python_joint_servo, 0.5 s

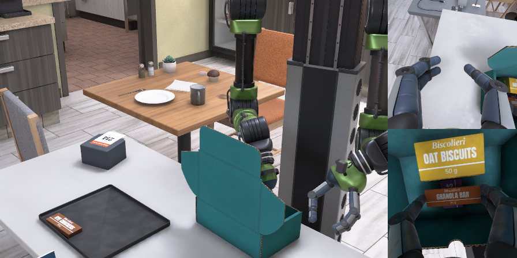R joints -31 -3 112 14 -67 131, 474 7 45, 31 -10 -94, -31 -95 0, 101, tips 0 -59 146, 12 59 147, -12 59 147. L joints 19 7 114 57 -97 63, 601 248 179, 71 -14 -69, -19 -98 0, 44, tips 0 31 145, 12 -30 147, -12 -30 147. Torso joints 639. Base. Camera 1557 489 825, -78 -48 -40, -52 85 -1
right.servo_j([-0.547, -0.059, 1.952, 0.249, -1.172, 2.294])
right.gripper.move(0.101)
right.move_thumb(0.000, -0.059, 0.146)
right.move_index(0.012, 0.059, 0.147)
right.move_middle(-0.012, 0.059, 0.147)
left.servo_j([0.325, 0.117, 1.988, 0.994, -1.699, 1.105])
left.gripper.move(0.044)
left.move_thumb(0.000, 0.031, 0.145)
left.move_index(0.012, -0.030, 0.147)
left.move_middle(-0.012, -0.030, 0.147)
torso.move(0.639)
base.move(0.000, 0.000, 0.000)

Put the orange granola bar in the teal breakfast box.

right.servo_j([-0.546, -0.062, 1.949, 0.251, -1.165, 2.290])
right.gripper.move(0.113)
right.move_thumb(0.000, -0.065, 0.146)
right.move_index(0.012, 0.065, 0.147)
right.move_middle(-0.012, 0.065, 0.146)
